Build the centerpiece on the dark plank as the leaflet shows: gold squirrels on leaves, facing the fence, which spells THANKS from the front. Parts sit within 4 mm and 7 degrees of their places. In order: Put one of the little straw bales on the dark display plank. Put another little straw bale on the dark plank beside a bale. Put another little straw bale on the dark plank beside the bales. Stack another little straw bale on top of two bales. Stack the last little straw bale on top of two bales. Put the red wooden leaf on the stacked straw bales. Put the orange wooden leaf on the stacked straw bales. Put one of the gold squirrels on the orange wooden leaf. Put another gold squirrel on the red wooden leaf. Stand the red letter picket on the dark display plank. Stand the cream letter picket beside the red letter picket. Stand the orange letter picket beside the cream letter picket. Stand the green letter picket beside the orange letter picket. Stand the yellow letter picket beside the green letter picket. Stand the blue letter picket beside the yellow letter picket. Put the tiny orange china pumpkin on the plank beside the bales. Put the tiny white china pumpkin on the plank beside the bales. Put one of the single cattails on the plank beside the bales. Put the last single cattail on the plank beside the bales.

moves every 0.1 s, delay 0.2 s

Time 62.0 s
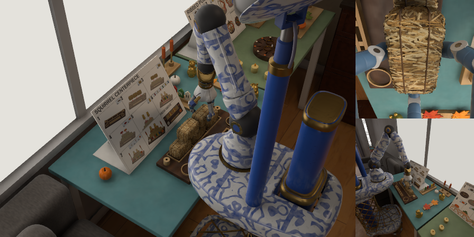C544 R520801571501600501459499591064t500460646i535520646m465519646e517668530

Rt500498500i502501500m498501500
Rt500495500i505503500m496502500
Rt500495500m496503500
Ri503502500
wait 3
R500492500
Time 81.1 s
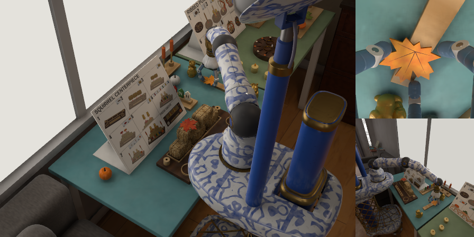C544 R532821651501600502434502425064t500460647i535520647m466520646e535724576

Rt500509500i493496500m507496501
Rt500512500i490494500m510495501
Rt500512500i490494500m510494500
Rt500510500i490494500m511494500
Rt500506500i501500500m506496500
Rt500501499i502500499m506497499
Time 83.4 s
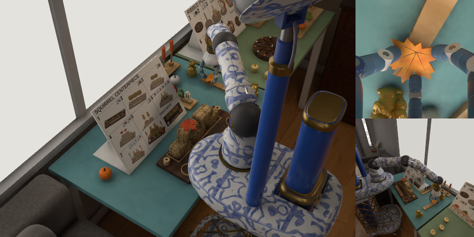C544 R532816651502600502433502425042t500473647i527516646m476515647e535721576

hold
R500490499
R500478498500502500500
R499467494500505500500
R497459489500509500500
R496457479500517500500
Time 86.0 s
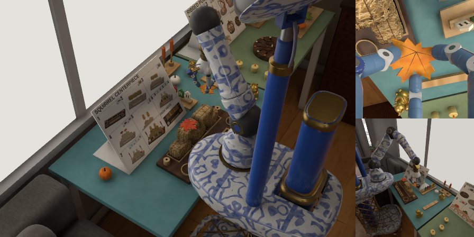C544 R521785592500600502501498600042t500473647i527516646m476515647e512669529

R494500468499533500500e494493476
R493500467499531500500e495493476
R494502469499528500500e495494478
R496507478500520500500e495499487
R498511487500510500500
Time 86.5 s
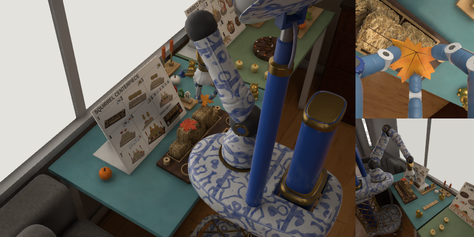C544 R518785574499600501559499581042t500473647i527516646m476515647e509665515

R499508494499504500500
hold
hold
hold
R500503501
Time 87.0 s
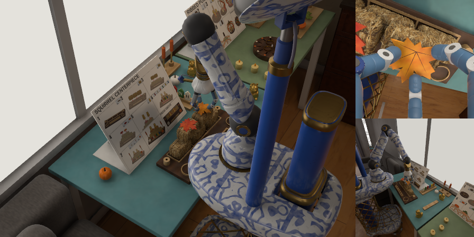C544 R517789569499600501571500571042t500473647i527516646m476515647e507666515

R499506501
R499507500
R500506500
R501503500
Ri489494496
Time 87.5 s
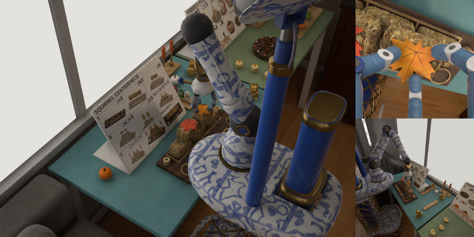C544 R517791569500600501570500571042t500473647i527516646m476515647e506667517

Rt500505497i493496497m508495496
Rt500496499i500500499m499500498
Rt500490500i505503500m492504499
Rt500489501i506504501m491505500
Rt500492501i506504501m491505501
Rt500497500i503502500m496502500
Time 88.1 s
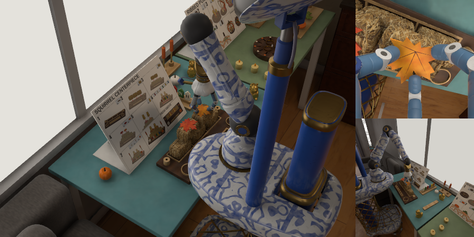C544 R517792569499600501570500571050t500467646i529516646m472516646e506667517

hold
hold
hold
R500492500
R501485501t500502500i498499500m502499500
R505483504500498499500t500503499i496498499m504498499
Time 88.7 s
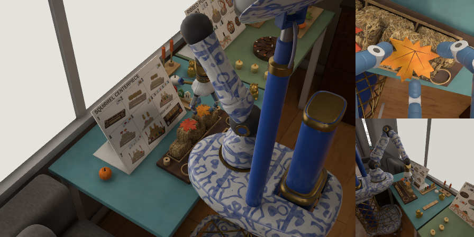C544 R517790569499600501570500571061t500462647i533519646m467519646e507667516

R511485510500497499500t500502500i499499500m501499500
R522494520500494500500t500503500i497498500m503498500
R532503528500490500500t500506499i494496499m506496499
R538507533500487500500t500500501i500500501m500500501
R540507533501485500500t500498501
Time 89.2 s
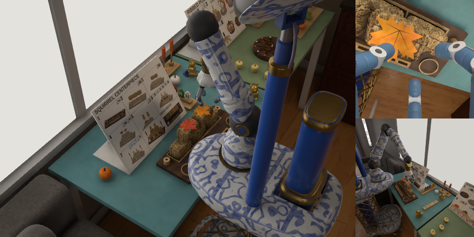C544 R526785578500600501563500578052t500466646i529517646m471517646e511666521

R540507533501483499500t500497501
R540507534501483499500m498501500
R540508534501483500500i501501500e517516535
R540508534501482500500
R539508534501482499500
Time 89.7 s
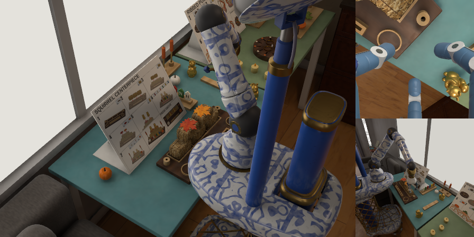C544 R549790596501600501535499594055t500465647i531518647m469518647e519674542

R539507534501483499500
R540507534501484500500
R539508533501485500500
R536510531501488500500
R530512527501491500500
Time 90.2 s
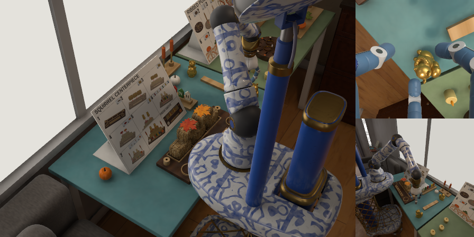C544 R571794615501600500504500600056t500465647i531518647m469518647e534685559

R520514517502494499500
R509514508
R502509503
hold
R500499500500500500500
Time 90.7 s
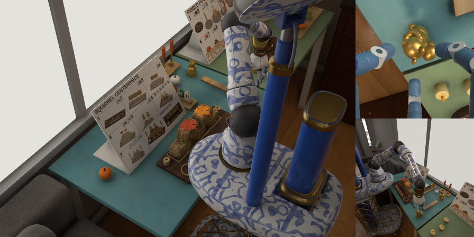C544 R580801623502600501494499600056t500465647i531518647m469518647e541694566

R499499500
hold
hold
hold
R500506499
R501513499
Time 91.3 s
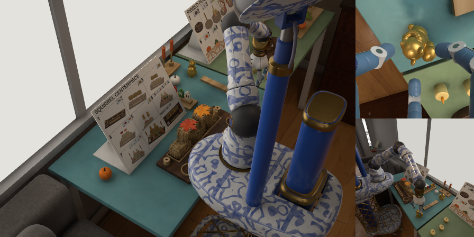C544 R580801624502600501494499600056t500465647i531518647m469518647e541694566

R501520499
R501524499
R500523500e501514507
R500520500e500512506
R500515499501500501500e501509505
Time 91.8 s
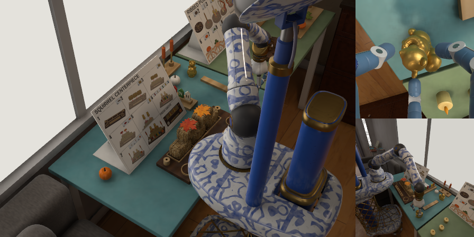C544 R581810623502600501494500600056t500465647i531518647m469518647e542700569

R500511499e502506503
R500506499e501503501
Re500501500
R500500501
Rt500504500i497498500m503499500
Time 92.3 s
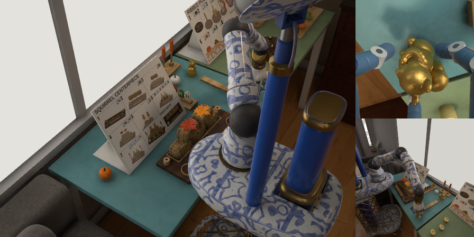C544 R580817623501600501494499600056t500465647i531518647m469518647e543703571

Rt500509500i492495500m507496500
Rt500513500i489494500m510494500
Rt500513500i489494500m510494500
Rt500506500i495497500m510495500
Rt500506497i492495496m507496497
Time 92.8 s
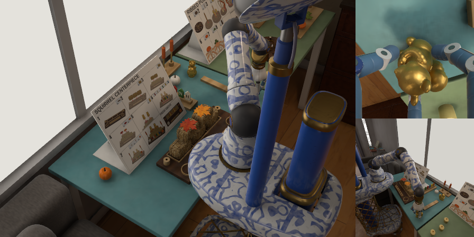C544 R580817623501600501494499600040t500474647i525514647m475514647e543704571

Rt500511494i485491492m514492493
Rt500517491i478488488m520488488
R500499499t500514494i482490492m517490492
R500497499i482490491
R500495500m517490492
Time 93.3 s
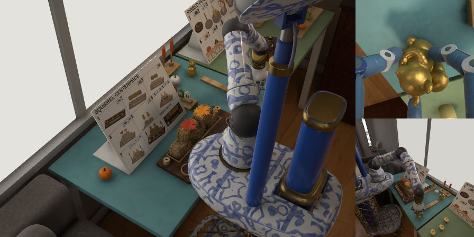C544 R580817623501600502494499600037t500475646i523514647m476514647e543703571

R500492501i482489491m518490491
R500490500
R500491500t500514494i481489491m519490491
R500493500t500515494i480488490
R500496500m520489491
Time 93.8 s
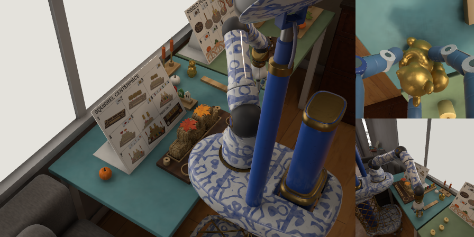C544 R581813623501600502494498600037t500475646i523514647m476514647e542701570

hold
hold
R499490500
R499480499
R497470497
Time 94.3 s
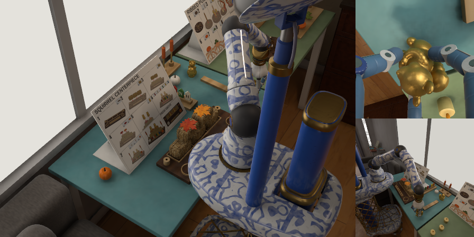C544 R581811623501600501494499600037t500475646i523513647m476514647e542699569

R494462495499499500500
R489457490499496500500
R483457484500494500500
R477462478500492500500
R472469474499490500500
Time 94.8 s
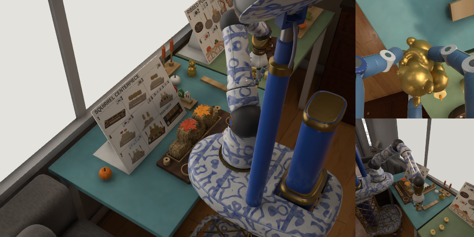C544 R577792620501600502490498599037t500475646i523513647m476514647e538685559

R468476471499487500500
R465483468499485500500
R463490466499484500500
R463495465499482500500e491480468
R463498465499481501500e493483470
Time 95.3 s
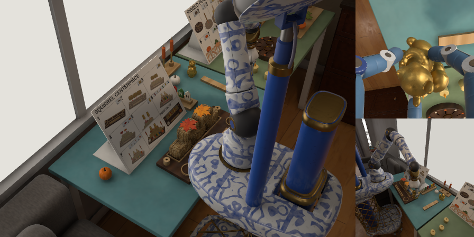C544 R560778604501600503468498595037t500475646i523513647m476514647e532668540

R462500465499481501500
R463500465499482500500
R463500465499483500500
R463500465499484501500
R464500466500485501500
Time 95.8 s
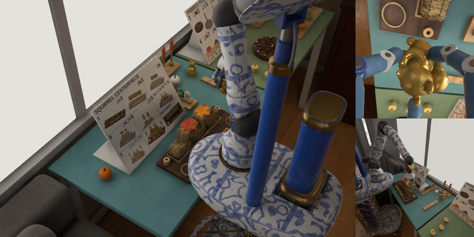C544 R539778585500600503437498578037t500475646i523513647m476514647e530660522

R466501469500487500500
R471502473499490500500
R481506482499493501500
R490510491m520490490
R496507497
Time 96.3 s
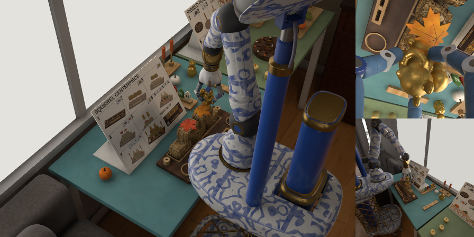C544 R520780567498600502420497559037t500475646i523513647m476514647e532657513

R499502499500500500500
hold
hold
R500502501499500501500
R501505501
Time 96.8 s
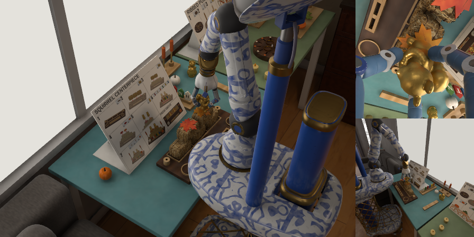C544 R519782566498600502419497559037t500475646i523513647m476514646e530657514

R501506501500500501500
R500506500
hold
R500501500t500511496i484492493m515492493
Rt500504499i494497498m505497498
